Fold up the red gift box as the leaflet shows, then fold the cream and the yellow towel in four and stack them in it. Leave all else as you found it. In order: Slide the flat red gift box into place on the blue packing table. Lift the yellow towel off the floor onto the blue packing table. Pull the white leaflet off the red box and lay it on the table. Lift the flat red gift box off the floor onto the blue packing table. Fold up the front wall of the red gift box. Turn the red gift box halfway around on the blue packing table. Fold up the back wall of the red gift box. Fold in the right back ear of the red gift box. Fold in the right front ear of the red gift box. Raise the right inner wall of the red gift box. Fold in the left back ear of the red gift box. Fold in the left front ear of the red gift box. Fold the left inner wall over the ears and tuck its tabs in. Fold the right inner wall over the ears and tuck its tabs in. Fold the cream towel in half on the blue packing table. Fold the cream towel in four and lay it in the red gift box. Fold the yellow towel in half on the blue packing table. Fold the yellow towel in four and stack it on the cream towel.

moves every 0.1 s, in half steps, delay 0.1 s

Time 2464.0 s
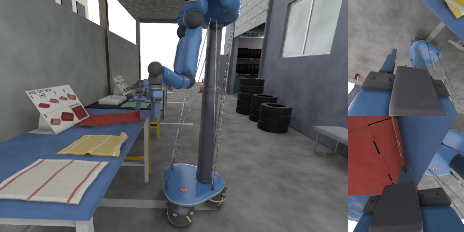C516 R424598634490599496590511541002e504524659 L478565479500600500462500593051e520523544

R516502499502498499500 B508501497
R518502498 B510501496
R519500497 B511500496
R522500498 B513500496
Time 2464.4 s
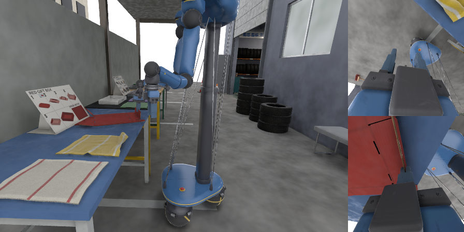C516 R423598634491599496590510541002e504524660 L472565479500600500463500593051e515523543

R525500498501498502500 B513501495
R527500497 B514501494
R528500496502498499500 B515501494
R528500496 B516501495
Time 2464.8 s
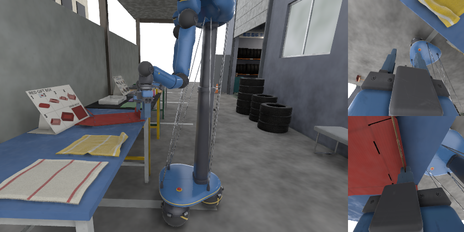C516 R424598634490599496590511541002e504525661 L464565479500600500465500594051e508523543

R528500496502498499500 B516501495
R528500496 B516501494
R529500498500498500500 B516501494
R529500498 B515501494
